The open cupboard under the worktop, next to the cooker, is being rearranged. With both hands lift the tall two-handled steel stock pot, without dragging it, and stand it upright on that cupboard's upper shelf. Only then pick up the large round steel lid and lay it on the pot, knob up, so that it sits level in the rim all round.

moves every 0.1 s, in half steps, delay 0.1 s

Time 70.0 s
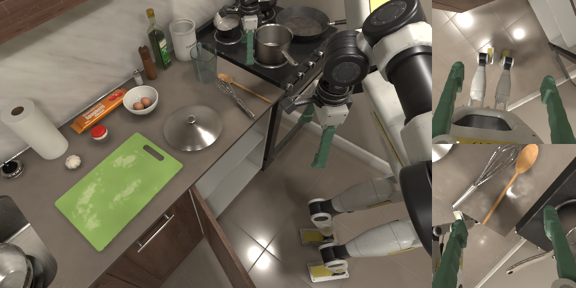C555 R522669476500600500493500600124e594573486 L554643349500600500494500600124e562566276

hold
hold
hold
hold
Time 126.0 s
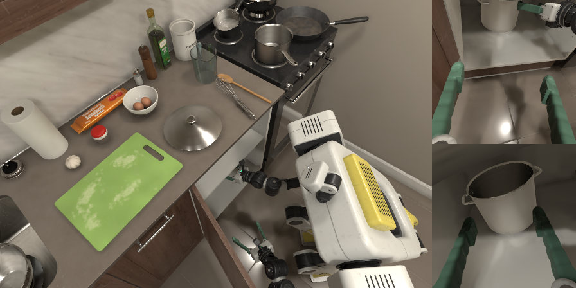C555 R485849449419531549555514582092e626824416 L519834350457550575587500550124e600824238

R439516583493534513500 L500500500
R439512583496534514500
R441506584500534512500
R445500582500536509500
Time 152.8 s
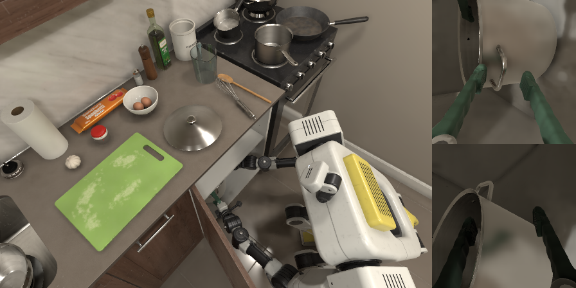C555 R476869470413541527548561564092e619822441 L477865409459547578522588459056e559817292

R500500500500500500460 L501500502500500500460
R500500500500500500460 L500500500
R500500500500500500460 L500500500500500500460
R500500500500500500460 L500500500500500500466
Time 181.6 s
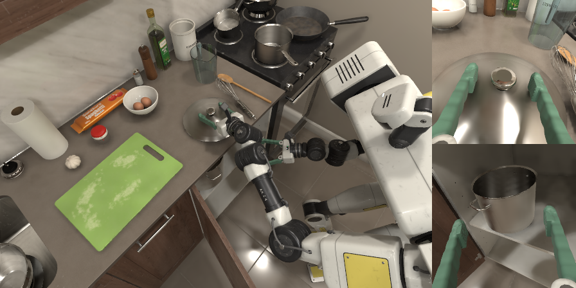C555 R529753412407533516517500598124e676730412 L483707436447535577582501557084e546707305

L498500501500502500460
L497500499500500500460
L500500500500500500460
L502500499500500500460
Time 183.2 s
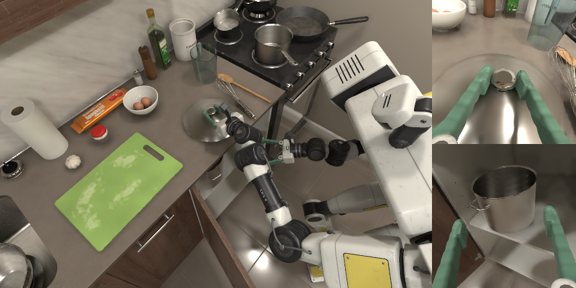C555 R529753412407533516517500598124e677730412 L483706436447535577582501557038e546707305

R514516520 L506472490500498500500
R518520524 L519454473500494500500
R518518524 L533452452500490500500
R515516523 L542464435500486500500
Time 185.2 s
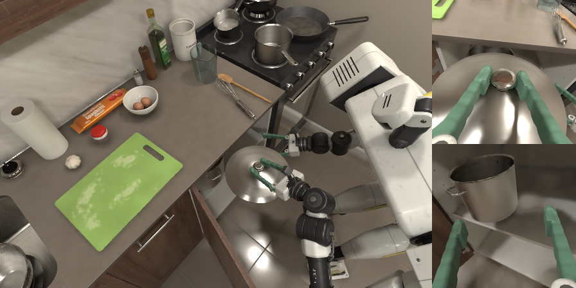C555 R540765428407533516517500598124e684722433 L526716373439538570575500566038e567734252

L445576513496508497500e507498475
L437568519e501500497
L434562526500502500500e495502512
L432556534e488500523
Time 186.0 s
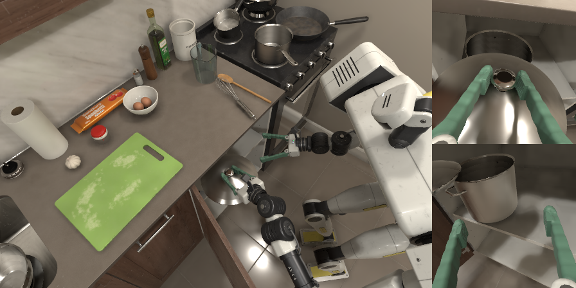C555 R540765428407533516518500598124e684722432 L496745387444537574580501560038e565734257

L438520560507500505500
L462508538
L488498511501500502500
L500494500
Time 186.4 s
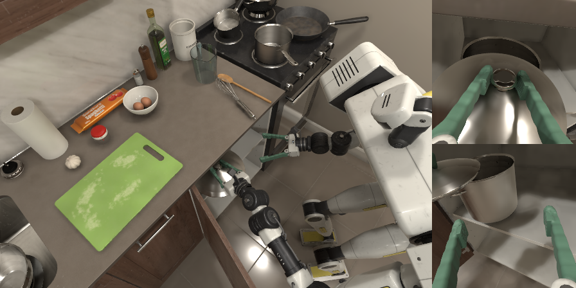C555 R540765428407533516518500598124e684722432 L487748395444534575580500560038e563734265

hold
L499498503
hold
Le487490493
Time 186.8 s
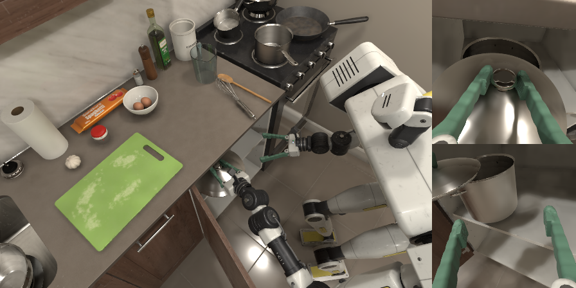C555 R540765428407533516517500598124e684722432 L487748395444534575580501560038e562734266

Le473478485
Le468470484
Le468468484
Le467466486
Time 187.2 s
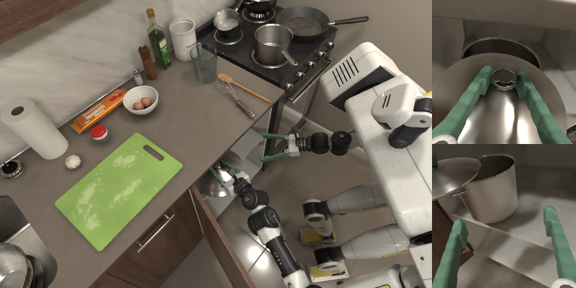C555 R540765428407533516517500598124e684722432 L487748395444534575580501560038e558730263

L498498501e469468490
L483494519506502503500e476478511
L466492542512504509500e488492539
L457490554516504512500e496500558
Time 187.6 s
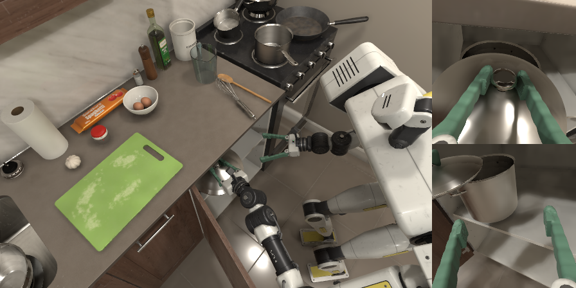C555 R540765428407533516518500598124e684722432 L485748398444530577581500559038e552723263

L456488557516504512500e498500565
L458490556513502511500e497496568
L461492552510500506500e495492569
L466496549e494486567
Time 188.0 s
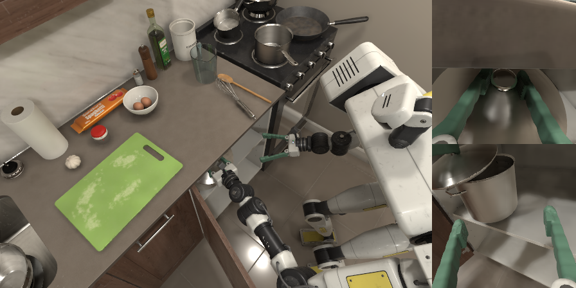C555 R540765428407533516518500598124e684722432 L475746410444517581583500556038e551723276

L469498547501500502500e493482566
L473500543e497482559
L477502533e499484551
L485506522e501488538
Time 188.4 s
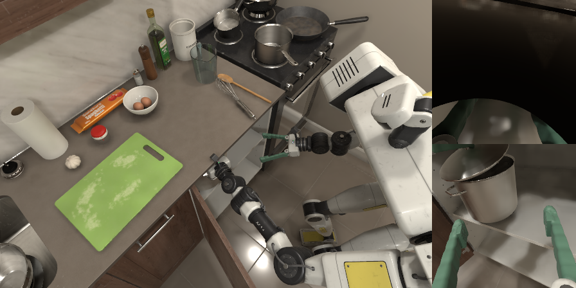C555 R540765428407533516518500598124e684722432 L468746421445515582583500556038e549718293

L492512511e505496525
L495516507e506500519
L497518506e506500519
L495518507e506498522
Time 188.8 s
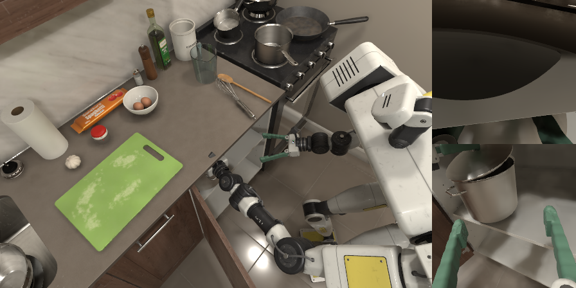C555 R540765428407533516517500598124e684722432 L466749423444515582583500556038e550718297

L495520507e508498526
L495520507e509498527
L495520507e509498527
L498514505e506500519
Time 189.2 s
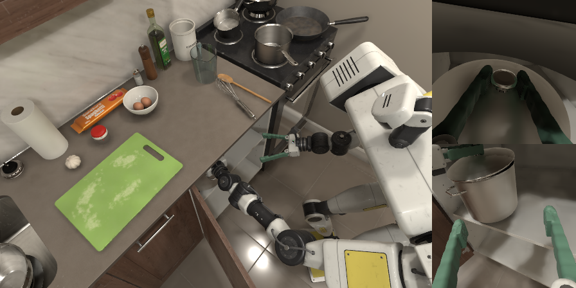C555 R540765428407533516517500598124e684722432 L465753425444516582583500556038e552717302

Le504502507
L502502499
hold
L502502499500498500538
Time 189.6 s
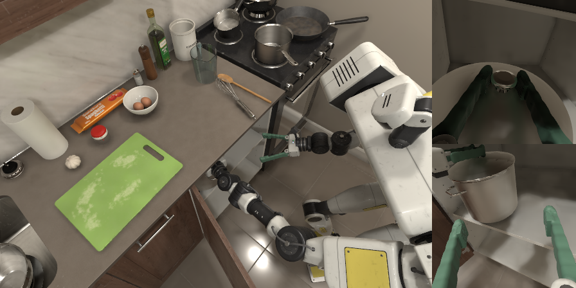C555 R540765428407533516517500598124e684722432 L465754426444515582583500556038e552716305

hold
hold
hold
hold
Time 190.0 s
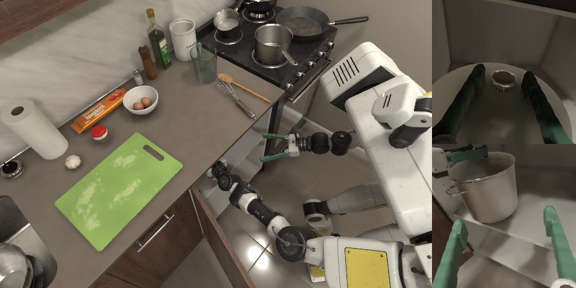C555 R540765428407533516517500598124e684722432 L465754425444515581582500557069e553717305

hold
hold
hold
L513492479
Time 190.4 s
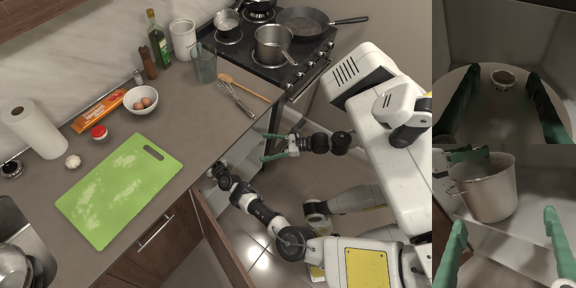C555 R540765428407533516517500598124e684722432 L465754425444515581582500557076e553717305

L528486457
L538490437499502498500
L547496432496502497500e495524393
L550502426494502497500
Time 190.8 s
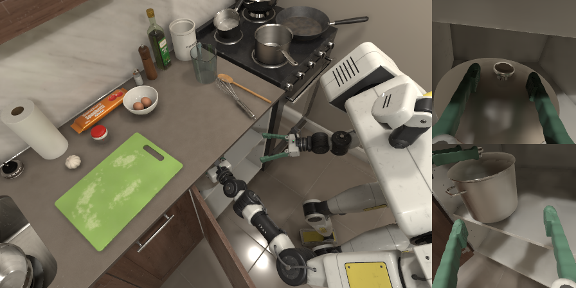C555 R540765428407533516517500598124e684722433 L473752413444518581582500557076e552723284

L551502423493502495500
L553502422493502495500
L553504422493502495500e513506405
L553504422493502495500e513500410
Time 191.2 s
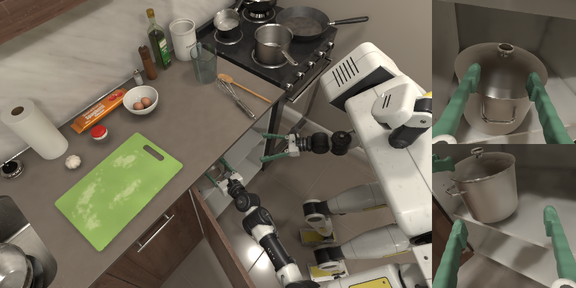C555 R540765428407533516517500598124e684722433 L483753398445524580583501556076e553726267

L547502428493502495500e517496419
L528502457e512498452
L509502488e503498485
L501502502
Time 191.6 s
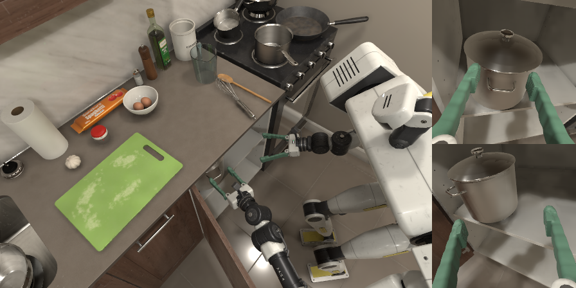C555 R540765428407533516517500598124e684722433 L492753386446529579583501556076e556726251

hold
hold
hold
hold
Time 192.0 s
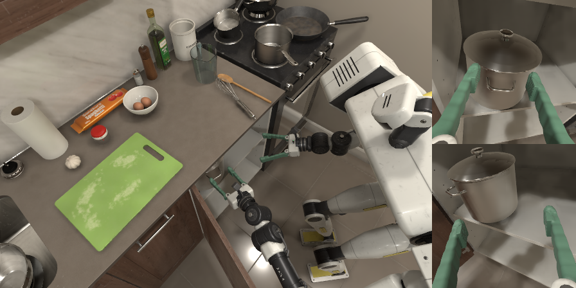C555 R540765428407533516517500598124e684722432 L491753386446529579583501556076e556725251

L500500500
R500500500
hold
hold
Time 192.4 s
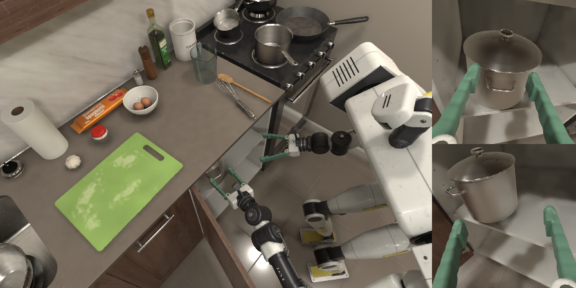C555 R540765428407533516517500598124e684722432 L491753386447529580583501556076e556725251

hold
hold
hold
hold
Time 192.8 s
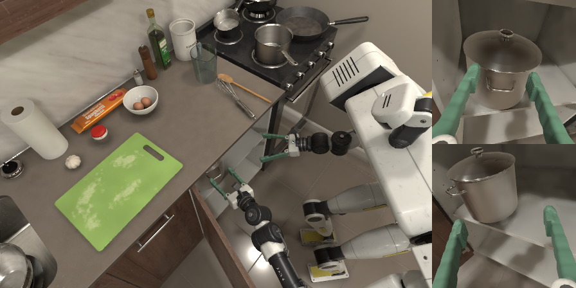C555 R540765428407533516517500598124e684722432 L491753386447529580583501556076e556725251

hold
hold
hold
hold
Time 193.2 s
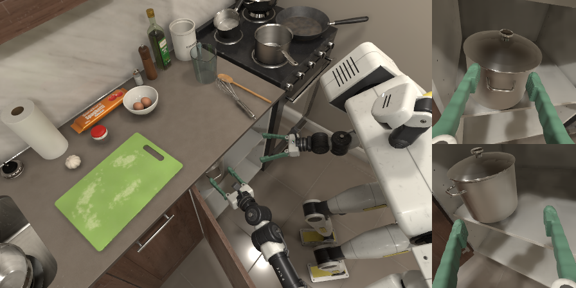C555 R540765428407533516517500598124e684722432 L491753386447529580583501556076e556725251

done
